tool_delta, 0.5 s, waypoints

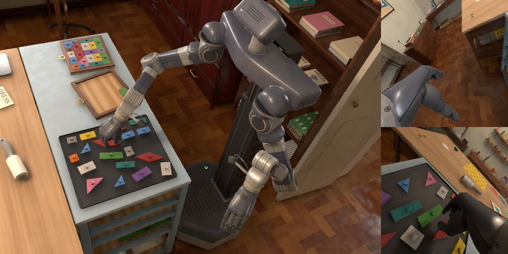R -167 1226 917, 0 100 1, -79 1 -61, 11, tips 15 28 124, 15 65 126, 7 43 74, -10 40 66, -21 39 59. L 308 1127 573, 0 100 0, 54 0 84, 96, tips 15 12 123, 21 -106 124, 4 -106 125, -13 -107 122, -28 -104 102. Base. Camera 1296, 11 75 65, 99 -14 0

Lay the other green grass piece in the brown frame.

R517515518499500493501t500500500i500501500m500500500r500500500l500500500 L500500500 B500500500
